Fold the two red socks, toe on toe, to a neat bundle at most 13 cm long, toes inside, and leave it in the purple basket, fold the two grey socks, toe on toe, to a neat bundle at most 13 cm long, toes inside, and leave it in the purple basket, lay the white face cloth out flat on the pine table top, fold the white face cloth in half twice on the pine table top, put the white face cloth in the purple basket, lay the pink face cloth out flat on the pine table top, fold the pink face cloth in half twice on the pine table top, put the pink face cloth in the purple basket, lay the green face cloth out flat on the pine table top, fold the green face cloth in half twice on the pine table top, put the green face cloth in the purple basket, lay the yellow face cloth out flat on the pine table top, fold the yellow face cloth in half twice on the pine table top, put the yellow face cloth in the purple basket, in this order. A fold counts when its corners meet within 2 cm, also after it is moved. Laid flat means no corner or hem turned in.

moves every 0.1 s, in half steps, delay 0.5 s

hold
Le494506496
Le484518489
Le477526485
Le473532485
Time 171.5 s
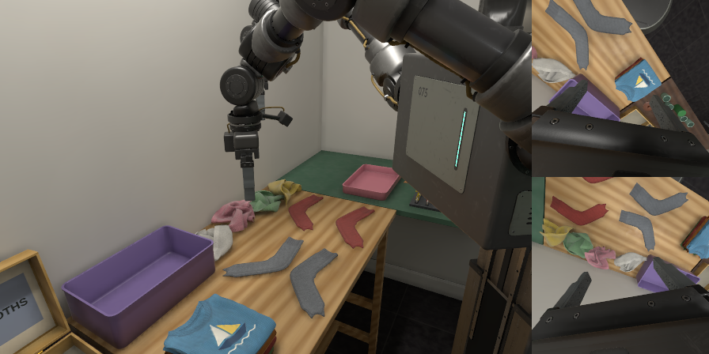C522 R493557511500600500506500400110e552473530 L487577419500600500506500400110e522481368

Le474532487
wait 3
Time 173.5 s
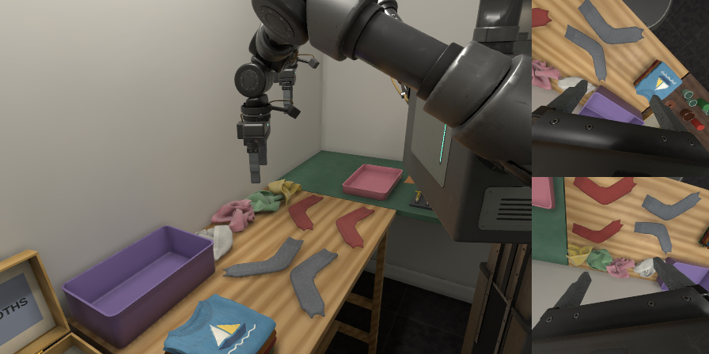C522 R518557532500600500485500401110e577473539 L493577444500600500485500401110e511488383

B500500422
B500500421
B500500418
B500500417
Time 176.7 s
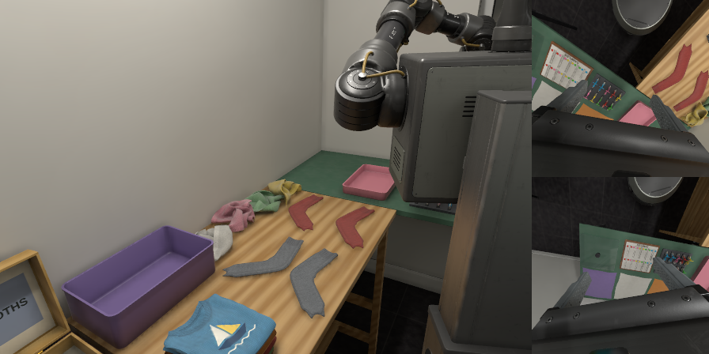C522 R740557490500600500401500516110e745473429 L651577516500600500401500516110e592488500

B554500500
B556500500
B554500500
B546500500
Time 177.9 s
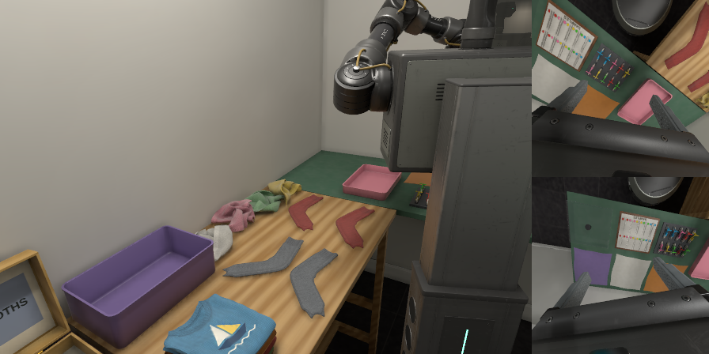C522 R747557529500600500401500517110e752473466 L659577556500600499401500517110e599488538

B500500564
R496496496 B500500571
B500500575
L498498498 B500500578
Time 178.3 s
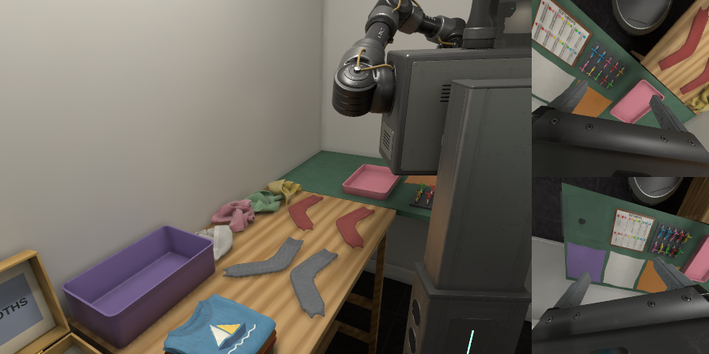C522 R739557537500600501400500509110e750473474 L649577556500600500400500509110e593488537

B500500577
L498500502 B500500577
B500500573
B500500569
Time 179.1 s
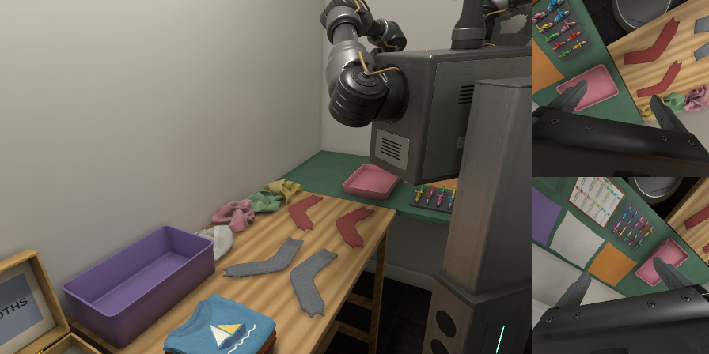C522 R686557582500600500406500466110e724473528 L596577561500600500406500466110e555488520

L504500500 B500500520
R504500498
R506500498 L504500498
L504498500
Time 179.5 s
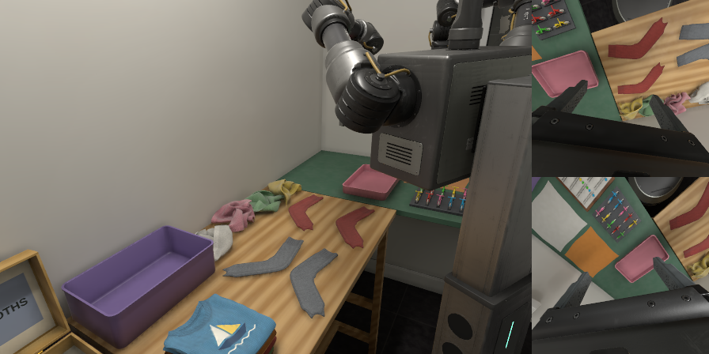C522 R660557592500600500413500450110e706473547 L575577556500600500413500450110e541488507

hold
hold
hold
hold
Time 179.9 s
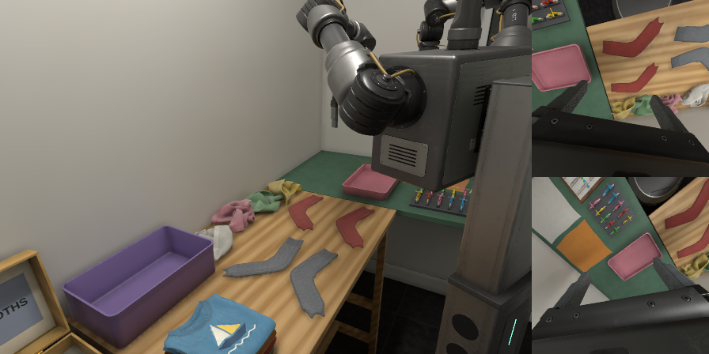C522 R652557594500600500416500446110e698473552 L570577554500600500416500446110e537488502

R500510498e500510500 L500510498e500510500
R502526500e500526500 L502526500e500526500
R500544500e500542502 L500544500e500542502
R500554502e502550504 L500554502e498550502
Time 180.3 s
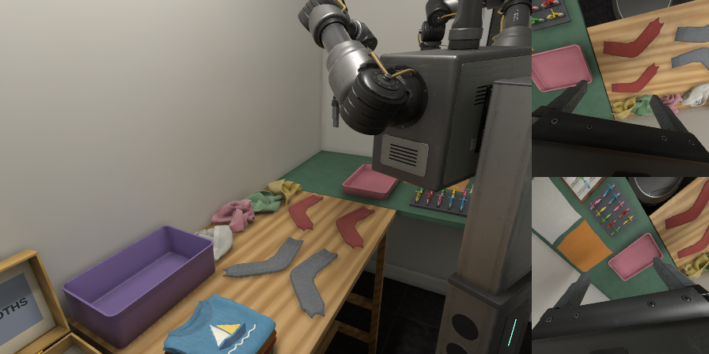C522 R653557594500600500416500446110e699473552 L570577554500600500416500446110e537488502

R498554500e502550504 L498554500e498550502
R498546500e500546500 L500546500e500546500
R500542498e500544498 L500542498e500544500
R500534498e498540496 L500536498e502540498
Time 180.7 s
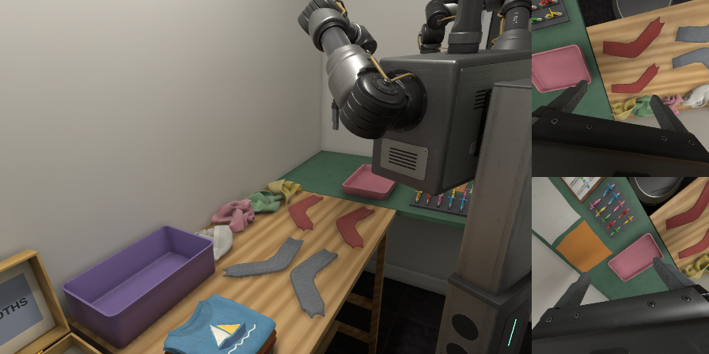C522 R654560594500600500416500446110e699475552 L570580554500600500416500446110e537490502

R500522498e498530496 L500522498e502528496
hold
hold
hold
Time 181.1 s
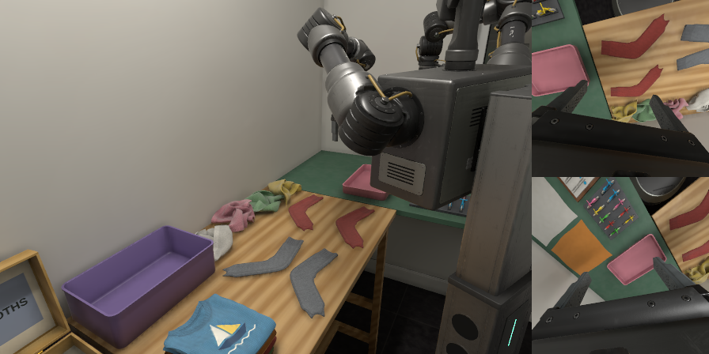C522 R653570594500600500416500446110e699485553 L570590554500600500416500446110e537500503

hold
hold
L498504496500486500497
L496506492500470500495
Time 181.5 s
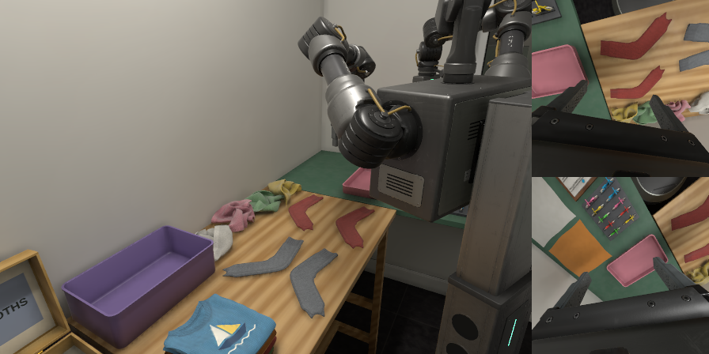C522 R653574594500600500416500446110e699491552 L570594554500600500416500446110e537506502

L494508488500462500500
L493508486500462500497
L493510482500462500500
L493512482500460500497
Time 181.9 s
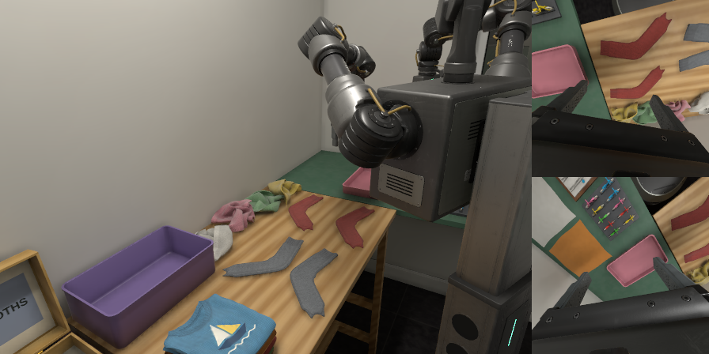C522 R653574594500600500416500446110e699491552 L570594554500600500416500445110e537506502

L493512480500462500500
R500500500 L491512480500462500497
L491514476500462500500
L491516476500460500500
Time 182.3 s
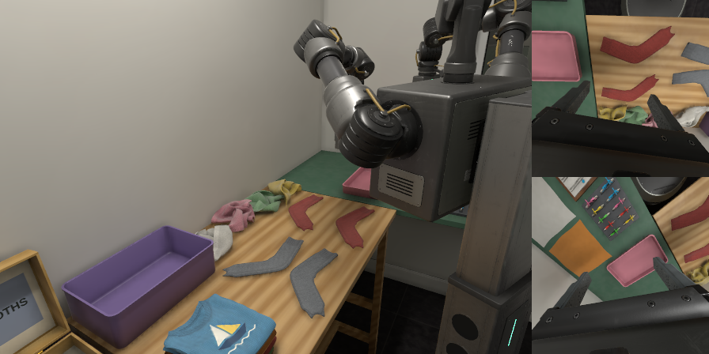C522 R653574594500600500416500446110e699491552 L569596551500600500432500426102e534507502

L491516476500462500500
L491516474500462500495
L489516474500462500500
L491516474500462500497
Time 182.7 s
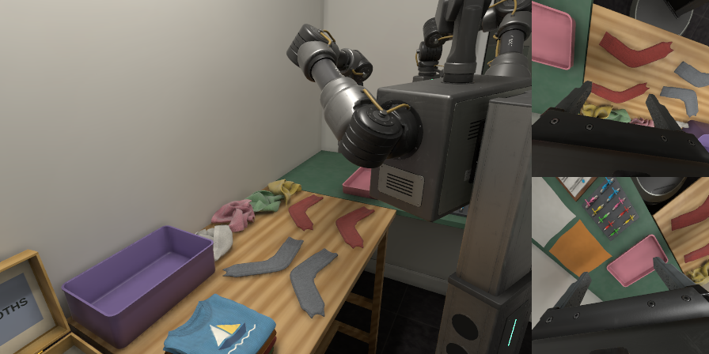C522 R653574594500600500416500446110e699491552 L568598547500600500454500411096e529509502

L491516474500462500500
L491516474500462500500e478508495
L491516474500462500500e478508495
L491516476500462500495e478510495
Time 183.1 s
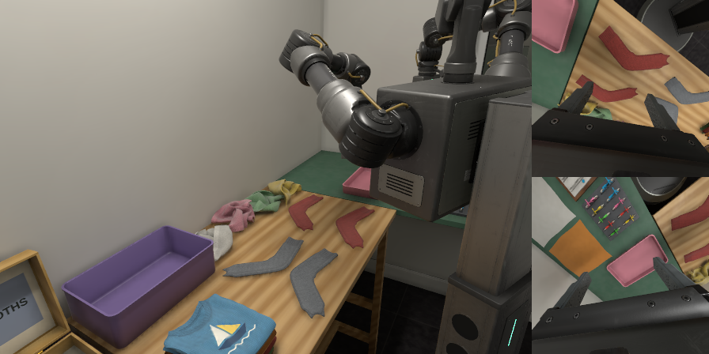C522 R653574594500600500416500446110e699491552 L566601543500600500475500403091e523512502

L491518476500462500500e478514497
L493518476500460500497
L493516478500460500500
L495516478500462498497e486506495
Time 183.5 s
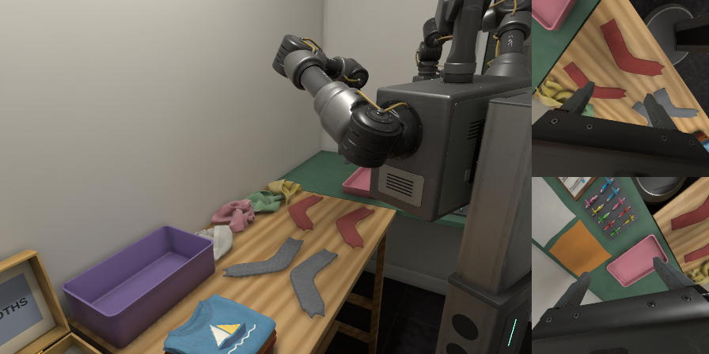C522 R653574594500600500416500446110e699491552 L564605537500600500505500400088e518515502

L495516478500464500500
L497516480500464500500
L497518480500464500500
L499520480500464500495
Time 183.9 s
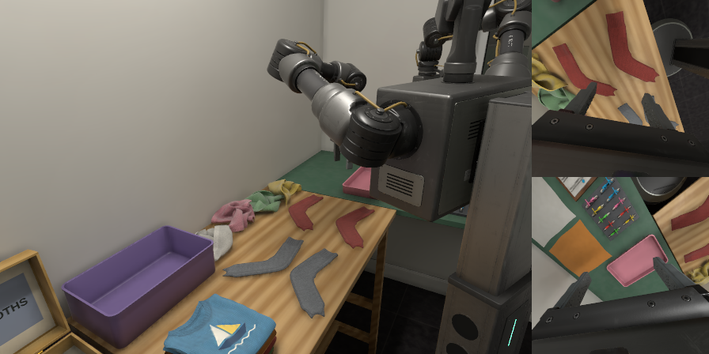C522 R653574594500600500416500446110e699491552 L562608533500600500531500405080e514518501

L499520478500464500500
L501520478500464500497
L501520478500464500500
L501522478500464500497e496508502
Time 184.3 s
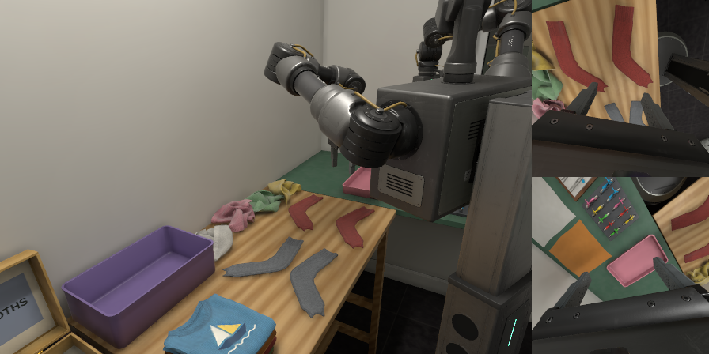C522 R653574594500600500416500446110e699491552 L562611529500600501554501416077e512519501

L499522478500464500500e498502500
L501522478500464500500
L501522478498464500500
L501522478500466498495
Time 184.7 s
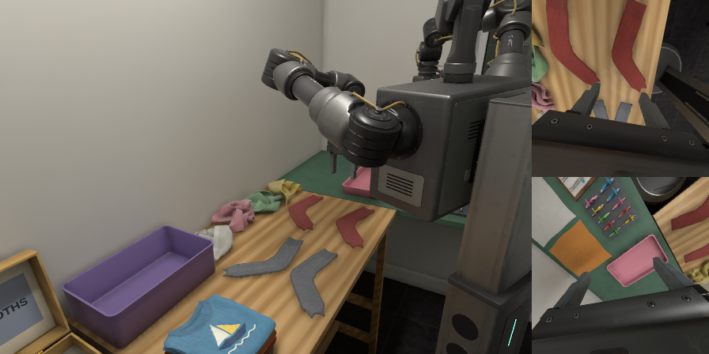C522 R653574594500600500416500446110e699491552 L562615525500600501573500432069e510523501

L499522478500464498500
L499520480500464500497
L501518482500464500500
L503518482500464500500
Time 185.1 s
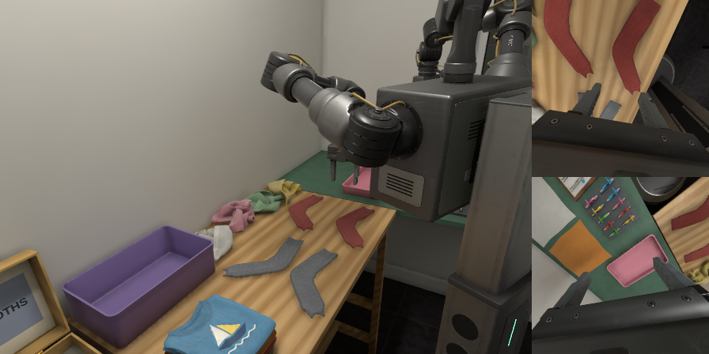C522 R653574594500600500416500446110e699491552 L562620520500600500588500452066e509525501

L503518482500464500500
L501516482498464500495
L501514484500466500500
L500512488500464500497
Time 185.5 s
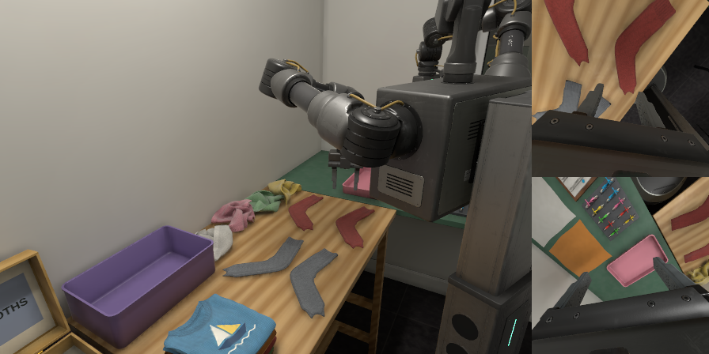C522 R653574594500600500416500446110e699491552 L562623517500600500596500472058e508529502

L500512488500464500500
L500510490500466500500
L500506494500478500500
hold
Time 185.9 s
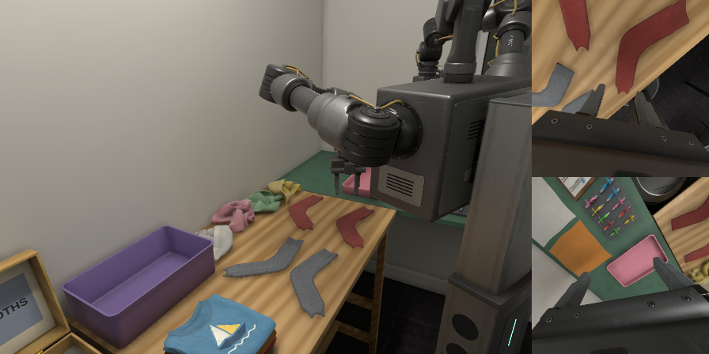C522 R653574594500600500416500446110e699491552 L562627513500600500600500499053e507533503

hold
hold
hold
R504500500
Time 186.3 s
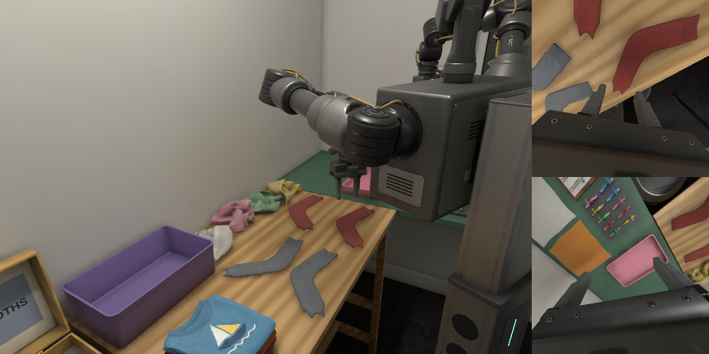C522 R653574594500600500416500446110e699491552 L562629511500600500597500523050e507536503

R512500500500502502500
R522502503500504504500
R532506503502506506500e534512487
R542510504502506508500e543514484
R546514500500508510500e553522480
R550518498500508512500e559530480
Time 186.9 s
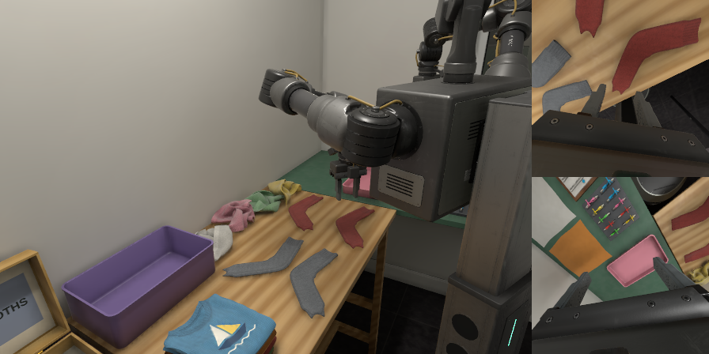C522 R654574594500600500416500446110e699491552 L562629511500600500597500524050e507536503

R552526496499508514500e565540478
R552534494497508516500e567548478
R550546492497508518500e569558478
R542554488497506520500e569568478
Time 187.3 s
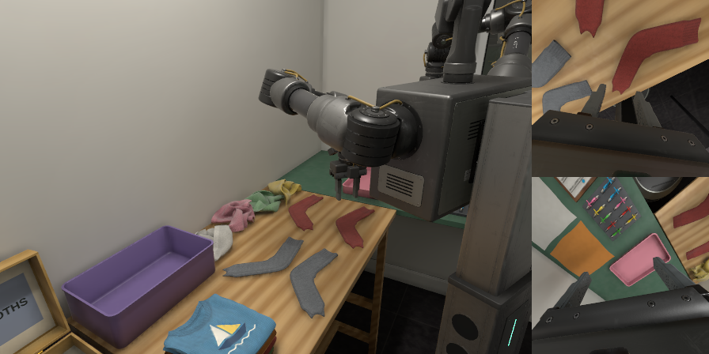C522 R660576594495600501414496449110e705493550 L562629511500600500597500524050e507536503

R531564483495502520500
R517574479493500522500
R499582476493496524500
R479588473493492526500
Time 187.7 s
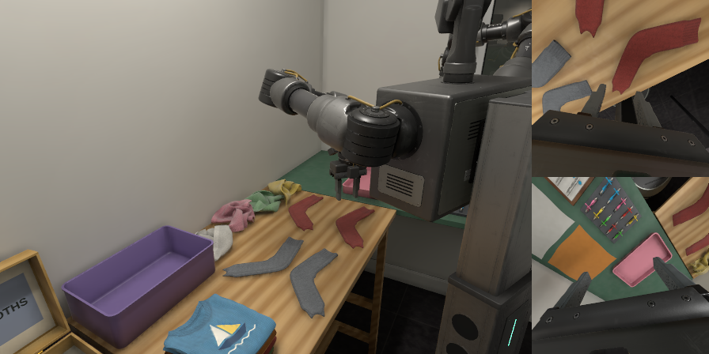C522 R671581594485599500412487454110e718501546 L562630511500600500597500524050e507536503

R457592470493488528500e526614509
R431592467493482530500e513622518
R409586465493478528500e495626532
R389578462495472528500e477624539
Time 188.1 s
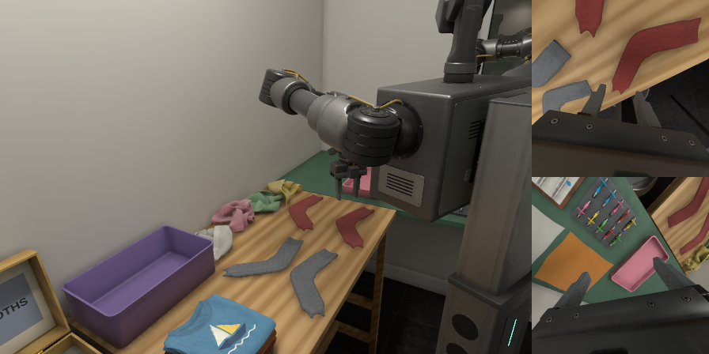C522 R676595590470595497414472457110e731516542 L562629511500600500597500524050e507536503

R371568457497466526500e458614555 L498500500
R358558451499460526500e440604560
R346544446503454524500e421586569
R340534440505450522500e405572575
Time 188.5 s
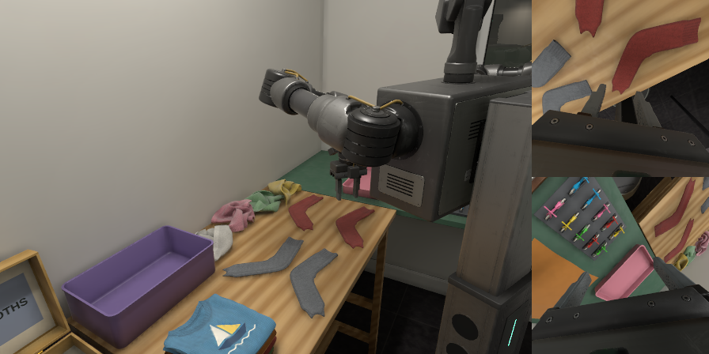C522 R666613584453588489426454450110e737539543 L562629511500600500597500524050e507536503

R348518438509450518500e395552574
R358508435513448514500e385532574
R368502431518446511500e375510574
R382496434522444509500e369490569
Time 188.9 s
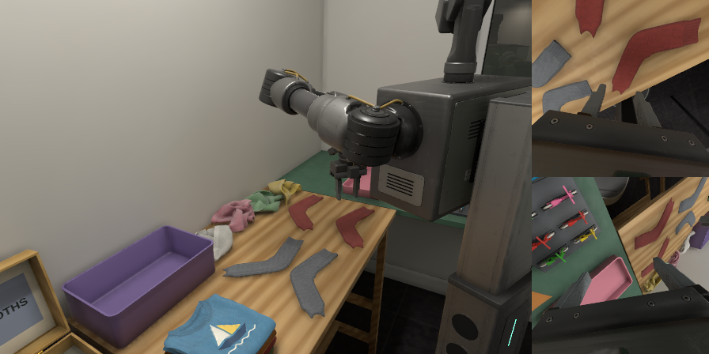C522 R641626576443578474449442436110e730561553 L562629511500600500597500524050e507536503

R398494436524444505500e370472561
R414494441526444503500e368454553
R430496449530446499500e374442541
R447496462532450497500e379432532
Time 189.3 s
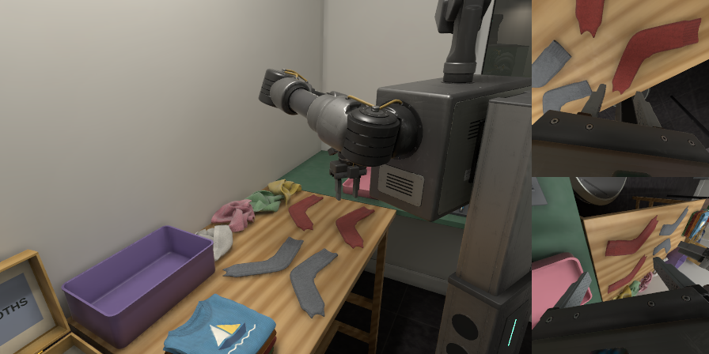C522 R612629564446574460482443420110e710573568 L562629511500600500597500524050e507536503

R461496471532452493500e385422520
R473498483534456491500e392416510
R482498495534460491500e404416503
R490498506534462491500e412416493
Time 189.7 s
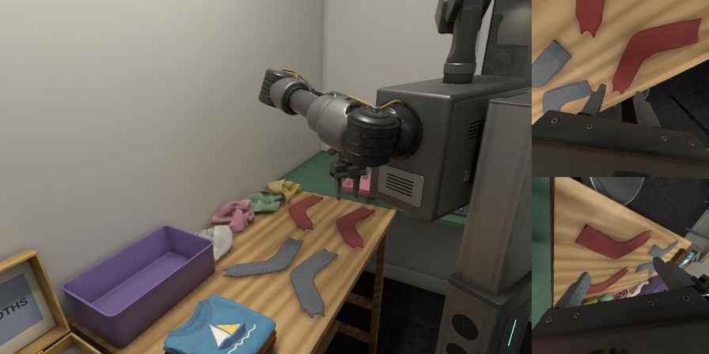C522 R592629551460580454516457411110e684568580 L562629511500600500597500524050e507536503

R495494514532466489500e422416489
R501492520530470489500e429422481
R503490524528474489500e441426480
R505490526526478489500e447436478
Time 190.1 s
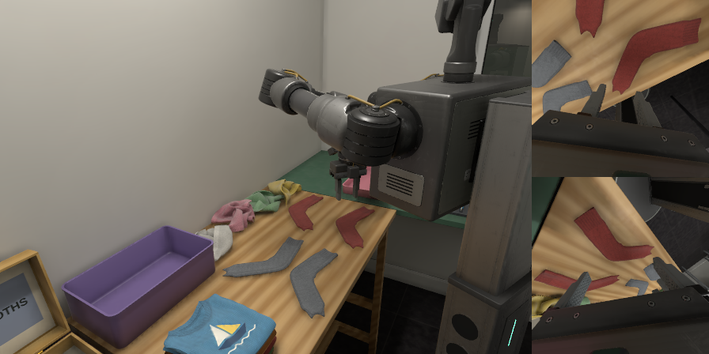C522 R585628546478591464543476413110e661554585 L562630511500600500597500524050e507536503

R505490528524482491500e457444478
R507490524520486493500e465454479
R505490520516488495500e473460481
R505492516512492494500
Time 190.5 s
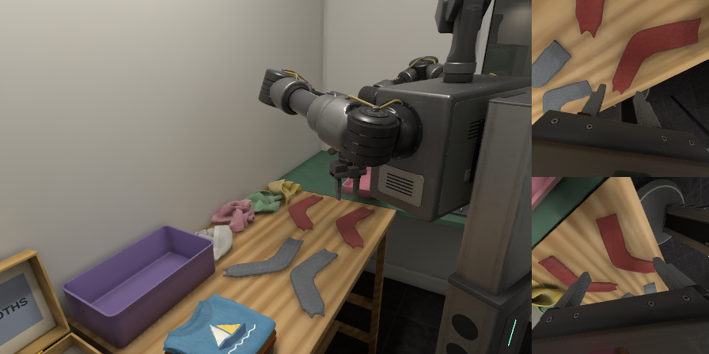C522 R584627550490598481561490421110e645538583 L562629511500600500597500524050e507536503

R504496512508496496500
R502498506
hold
hold
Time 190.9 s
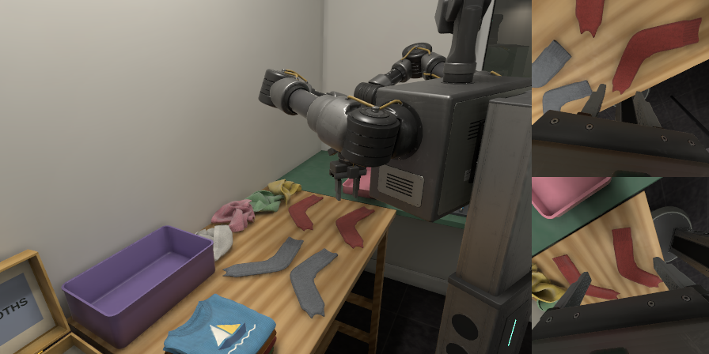C522 R585625555498600495570498428110e637526579 L562630511500600500597500524050e507536503

R500504498500500500483 L500504498500500500497
R500526494500502500500 L504522496500506500500
R498552488500504500465 L508546492500512500500
R499580484500508500500e472558507 L514570491500514500500e519552515
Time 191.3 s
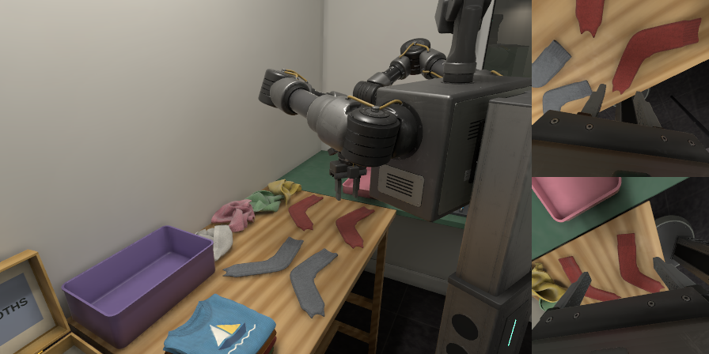C522 R586624557500600500572500430110e634523577 L562629511500600500597500524050e507536503

R501596480500508500469e468572505 L516582489500514500495
R501608478500508500500e468584505 L519592485500514500500
R501608478500508500479e470592501 L519592485500516500500
R499598480500506500500e476584499 L518586487502516500500
R501586484500506500500 L514574491502514500500
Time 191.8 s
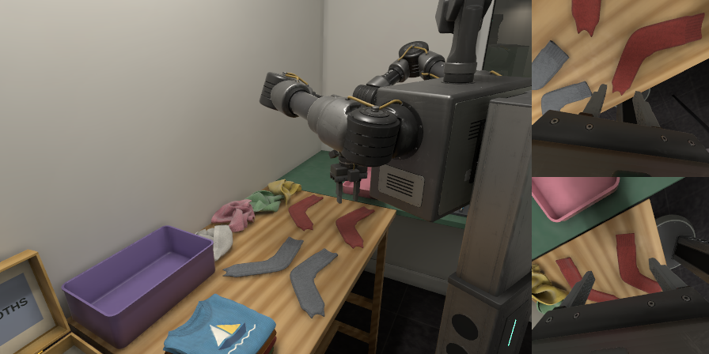C522 R585629556500600500571500430089e632527577 L563634510500600500598500521047e508540504

R500560490e500568500 L508552494
R500540494e508552502 L502536496500504500497
R500524500 L500524498500500500497
R500518502 L500520500
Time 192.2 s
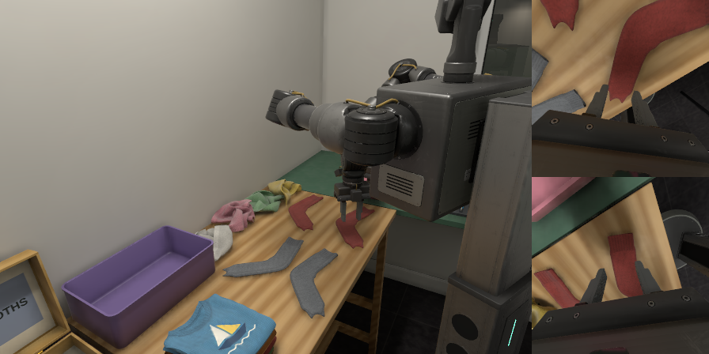C522 R585649552500600500567500426044e626542578 L566651508500600500599500511042e512554507

R500516500 L500518500
R500514498 L500512500
L500506500
hold
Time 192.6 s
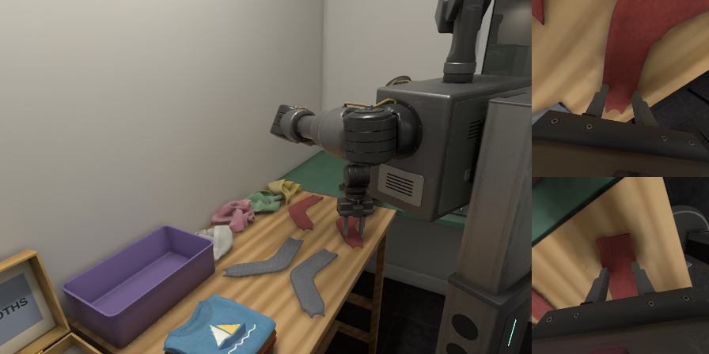C522 R585663549500600500565499424040e625556578 L568663506500600500600500504040e515564507

hold
L500502500
hold
R500502500 L500504500
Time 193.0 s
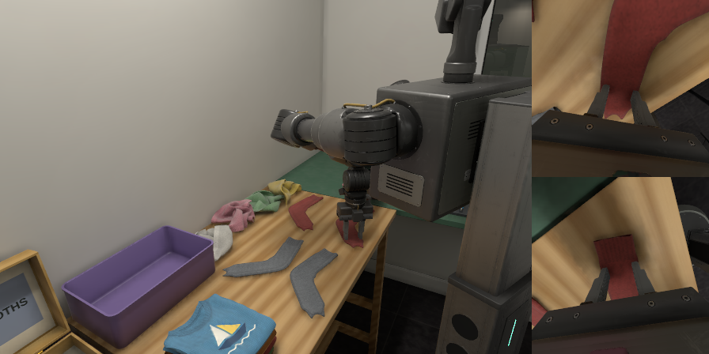C522 R585666550500600500565500424040e625559578 L568666506500600500600500505039e515567507

R500504500 L500506500
R500506500
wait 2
R500504500500500500496 L500506500500500500496
hold
L500506500500500498497
R500504500498500500497
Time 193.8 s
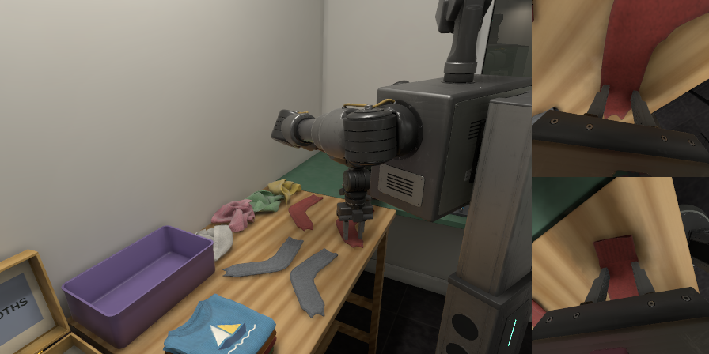C522 R585666550500600500565500424040e625559578 L568666506500600500600500505039e515567507

hold
L500506500498500500500
hold
R500504500500500500496 L500506500500500500496
hold
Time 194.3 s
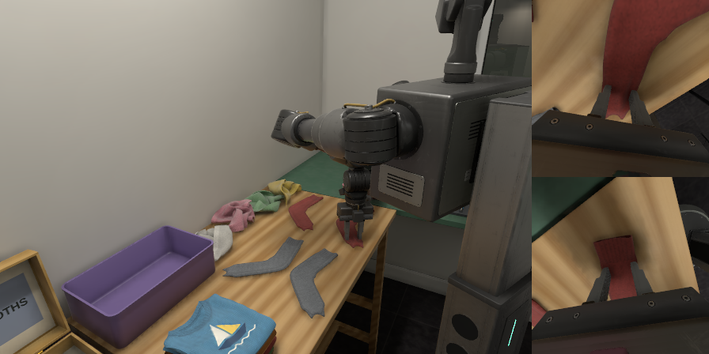C522 R585666549500600500565500424036e625559578 L568666506500600501600500504033e515567507

R500504500500500500497 L500506500500500500497
hold
hold
hold
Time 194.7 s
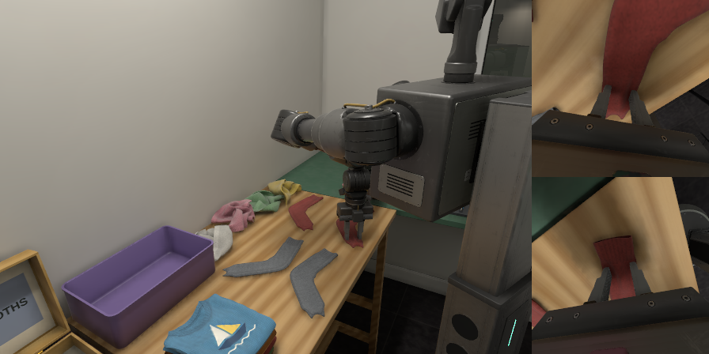C522 R585666549500600500565500424034e625559578 L568666506500600500600500504033e515567507

R500504502500500498496 L498506500500500498496
hold
hold
hold
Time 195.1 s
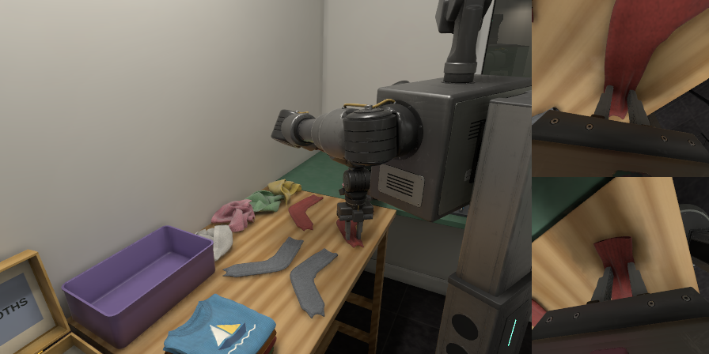C522 R585666549500600500565500424027e625559578 L568666506500600500600500504026e515567507

hold
hold
hold
hold
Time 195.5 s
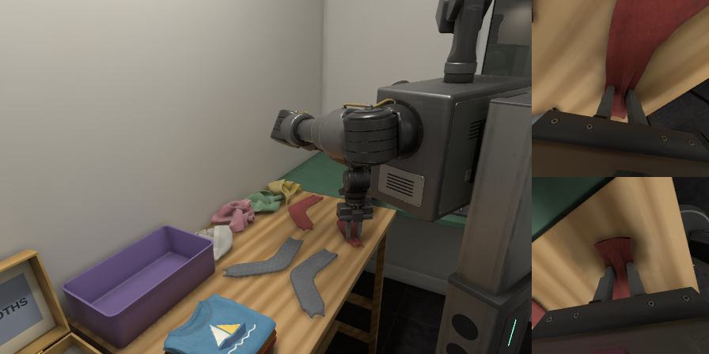C522 R585666549500600500565500424023e624559578 L568666506500600501600500504023e515567506

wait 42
R500504500500500500496 L500506500500500500496
hold
L500506500498500500496
R500504502500500500497
hold
hold
R502504500498500500496 L500506500500500500496
hold
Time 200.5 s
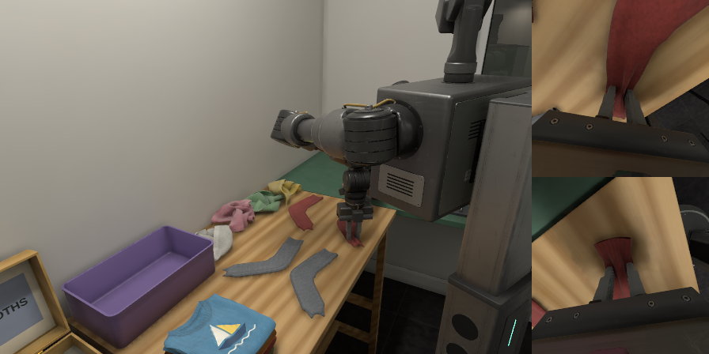C522 R585666549500600500565500424019e624559578 L568666506500600501600500504019e515567506

R500504500500500500497 L500506500500500500497
hold
hold
hold
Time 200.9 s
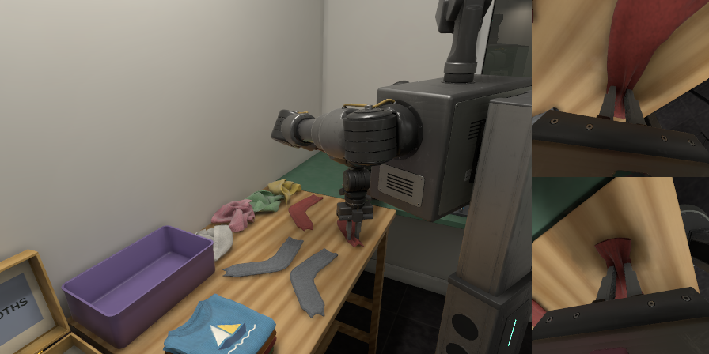C522 R585666549500600500565500424016e624559578 L568666506500600500600500504017e515567507

R500504500500500500497 L500504498500500498497
R500504500500500500506
hold
hold
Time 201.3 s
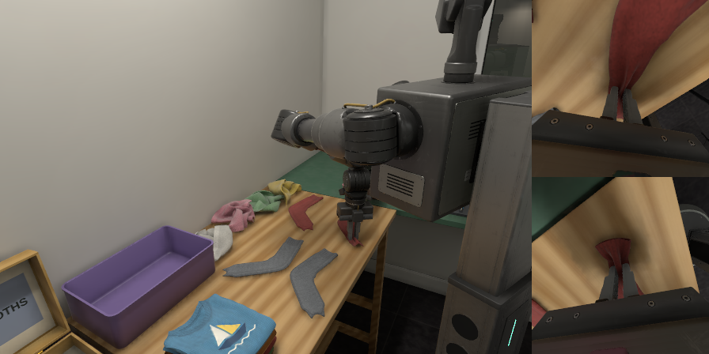C522 R585666549500600500565500424010e625559578 L568666506500600500600500504011e515567507

R502504502500500500497 L500504500500500500497
hold
hold
R500504500500500500506
